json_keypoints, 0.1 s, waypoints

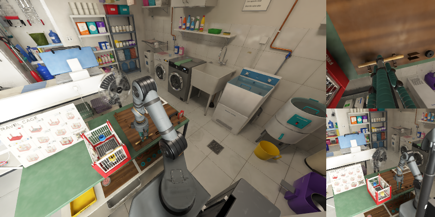R 493 -75 43, 0 0 -100, 50 -87 0, 30. Base. Camera 6 117 798, 59 -47 -66, -62 -78 0
{"arm": {"points": [493.2, -74.9, 162.5, 480.3, -53.5, 42.5, 505.1, -96.8, 42.5]}, "base": [0.0, 0.0, 0.000]}

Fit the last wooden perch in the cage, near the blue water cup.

{"arm": {"points": [493.0, -75.0, 155.2, 480.1, -53.8, 35.2, 505.5, -96.8, 35.3]}, "base": [0.0, 0.7, 0.000]}
